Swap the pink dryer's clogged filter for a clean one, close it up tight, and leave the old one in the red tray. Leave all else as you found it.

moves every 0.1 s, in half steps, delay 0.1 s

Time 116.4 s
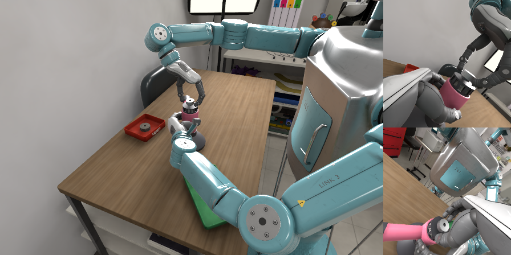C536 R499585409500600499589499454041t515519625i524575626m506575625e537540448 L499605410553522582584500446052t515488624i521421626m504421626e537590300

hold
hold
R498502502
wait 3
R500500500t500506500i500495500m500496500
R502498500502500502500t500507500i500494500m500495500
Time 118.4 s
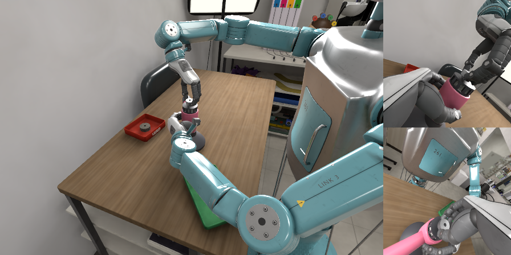C536 R499586410499600501551502414020t515529624i524564626m507565625e543539465 L499605410553522582584500446052t515488624i521421626m504421626e537590300

R500500500498612500500
R500500500498604502500e552450554
R498500500496594502500e540432528 L498500500
R498500500496582502500
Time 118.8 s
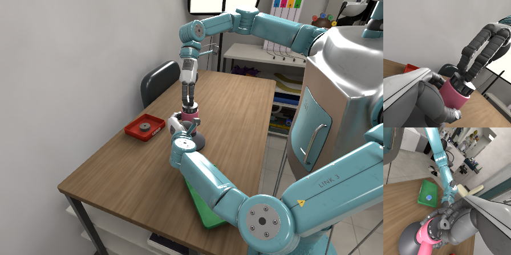C536 R500586410500600502472502404020t515529624i525564626m507565625e555531482 L499605410553522582584500446052t515488624i521421626m504421626e537590300

R498500500498574500500
R500500498498572500500
R498500500498572500500e500466480
R498500500498574500500
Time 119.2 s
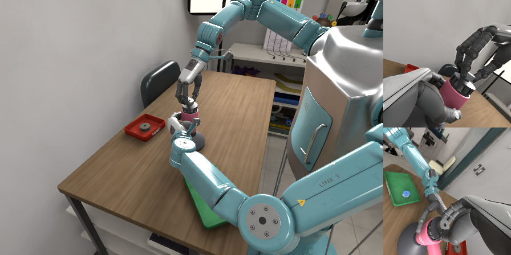C536 R500586410499600501424500435020t515529624i525564626m507565625e560518481 L499605410553522582584500446052t515488624i521421626m504421626e537590300

R498500500500580500500
R498500500500594500500
R496500500500606500500
R496500500498614502500e457478408
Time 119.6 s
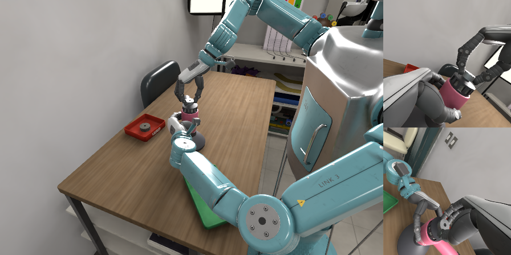C536 R500586410500600501401500489020t515529624i525564626m507565625e556513474 L499605410553522582584500446052t515488624i521421626m504421626e537590300

R498500502500618502500
R498498502500620502500e461496400
R500500502500620500500
R500500502500618500500e469520414
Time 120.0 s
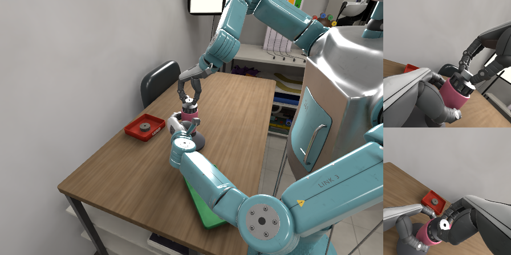C536 R499586410500600500426500567020t515528624i525563626m507564625e548510454 L499605410553522582584500446052t515488624i521421626m504421626e537590300

R500500500500614500500
R500500500500596500500
R502500502500572500500
R502500502500540500500
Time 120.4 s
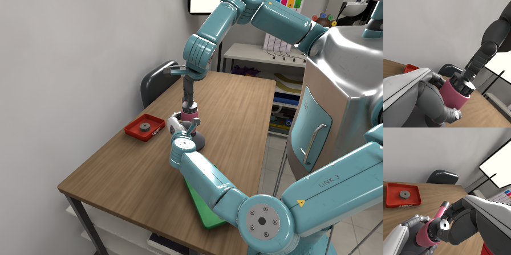C536 R499586409500600500497500600020t515529624i525563626m507564625e542516439 L499605410553522582584500446052t515488624i521421626m504421626e537590300

R500500502500514500500
hold
hold
R502498502t502510498i498495498m499497499
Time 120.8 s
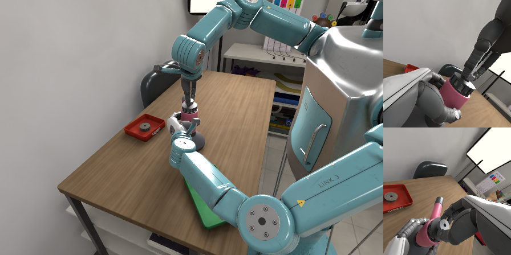C536 R499586409500600500516500599020t515528624i525563626m507564625e541519436 L499605410552522582584500446052t516488624i521421626m504421626e537590300

R500498502500500500500t501503500i500498500m500499500
Rt500499500i500501500m500501500
R498500500500496500500t500499500i500501500m501502500
R498500500500474500500t500499500i500502500m500503500e506486508
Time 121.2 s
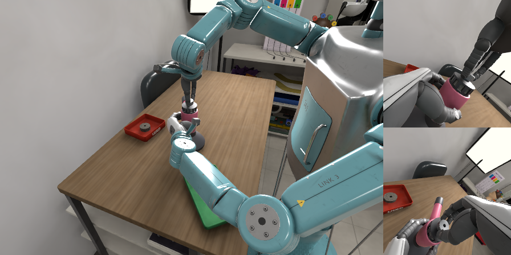C536 R499586410499600501516499599022t515527625i525563626m507565625e541519436 L499605410552522582584500446052t515488624i521421626m504421626e537590300

R498502500500448500500t500499500i500503500m500503500
R500500500500418500500t500495500i500508500m500506500
R500500500500396498500t500491499i500510499m500507500e524464560 Lt502462491i500524494m499514496
R500500500500386498500m500506500
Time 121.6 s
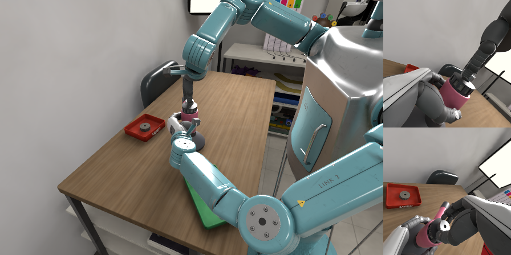C536 R499586409499600501481499598029t515524625i525567626m507569625e543515441 L499605410553522582584500446052t515488624i521421626m504422626e537590300

R500500500500382498500t500497500i499504500
R500500500500382498500e537494598
R502500500500384500500
R502500500500384500500t500501500e545516600
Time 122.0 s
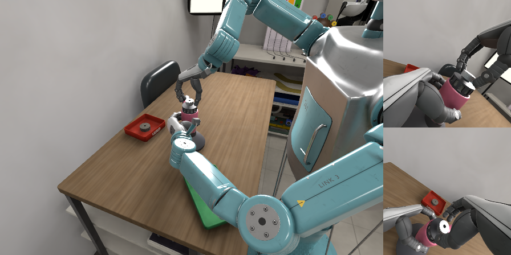C536 R499586409500600501413500549042t515518624i524575625m507574625e549510459 L499605410553522582584500446052t515489624i521422625m503422625e537590300

R500502502500386498500
R498500502500400498500e536516564
R498500502498416500500
R498500500498422500500
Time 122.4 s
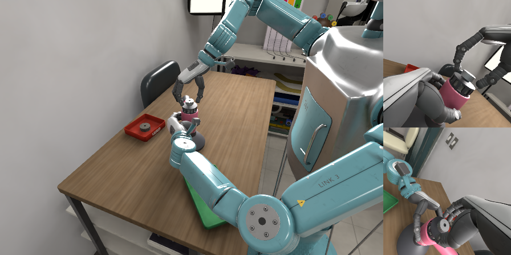C536 R499586409500600501405500470041t515519624i524575626m507574625e558514477 L499605410553522582584500446052t515489624i521422625m503422625e537590300

R498502502500426500500
R498500502500426500500e492564524
R498500500502426500500
R500502502502420498500
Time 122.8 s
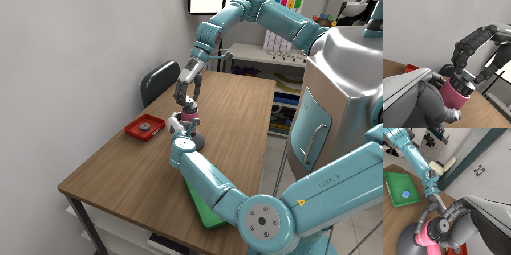C536 R499585409499600500435500424041t515519624i524575626m507574625e559523483 L499605410553522582584500446052t515488624i521422625m503422625e537590300

R500502500502410498500
R500502500500402500500
R500500500500394500500e448534436
R500500500500386500500
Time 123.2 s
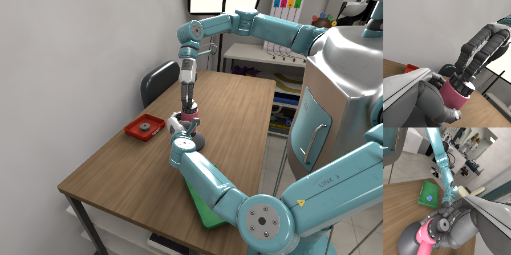C536 R499586410500600501493501400041t515519624i524575626m507574625e552536479 L499605410553522582584500446052t515489624i521422625m503422625e537590300

R500500498502382500500
R500502498502386500500e449504384
R500500500502404500500
R500498500502430500500
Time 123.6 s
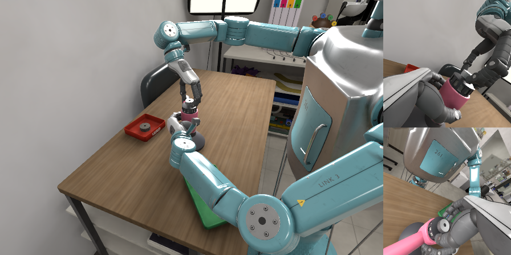C536 R499586409500600499569500428041t515519624i524575626m507574625e540540458 L499605410553522582584500446052t515489624i521422625m503422625e537590300

R500500502504462502500
hold
hold
R500500500
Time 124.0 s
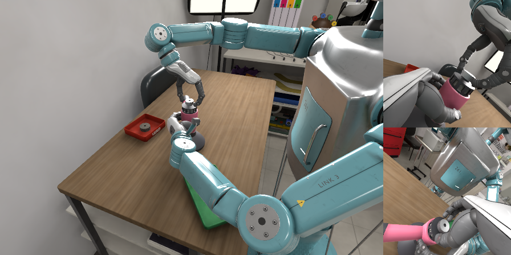C536 R499586409500600500589500454041t515519624i524575626m507574625e537539448 L499605410553522582584500446052t515488624i521422625m503422625e537590300

Rt500504500i500496500m500496500
R500498500t500505500i500494500m500495500
R500498500500500498500t500505500
Rt500504500i500494500m500495500
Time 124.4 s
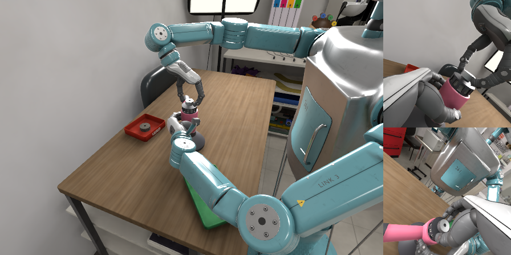C536 R499586409499600500589501454035t515521624i524572626m507572625e537539448 L499605410553522582584500446052t515488624i521422625m503422625e537590300

R500502500t500504500i500494500m500495500
Rt500504500i500494500m500495500
Rt500504500i500494500m500495500
Rt500505500i500499500m499500500
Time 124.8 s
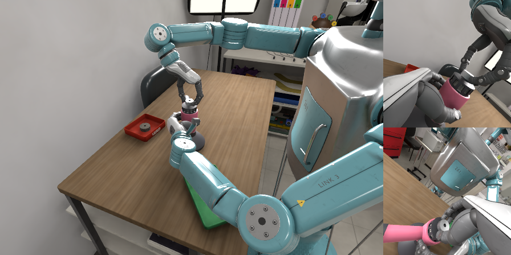C536 R499586409500600500589500454025t515526624i524565626m507566625e537539448 L499605410553522582584500446052t515488624i521422625m503422625e537590300

R500500502500508500500t500503499i500497499m499499499
R498502502500528502500t500508498i499495498m499496498
R498502500500556502500t501512496i499491497m500493497e514498560
R498500500500586500500
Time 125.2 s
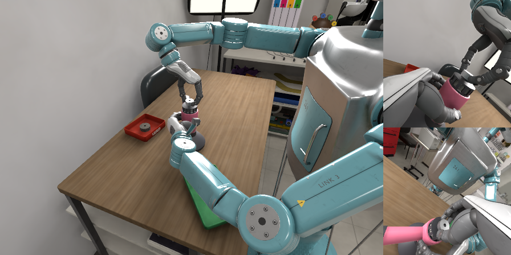C536 R499586409500600500584500446022t515528624i524565626m506566625e538540451 L499605410553522582584500446052t515488624i521422625m503422625e537590300

R498500500500608500500t501511497m500493498e547490610
R498500502498618502500
R498500500498618502500i498492498e563474598
R498500500498610502500
